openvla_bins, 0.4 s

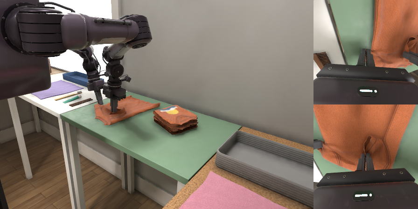R -214 25 1133, -10 90 43, 82 32 -48, 2. L -309 -10 1248, 21 96 18, 65 0 -76, 3. Base. Camera 482, 2 -93 -38

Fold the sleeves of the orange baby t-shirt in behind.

122 129 127 128 128 128 3 128 128 128 128 128 128 3 128 128 128
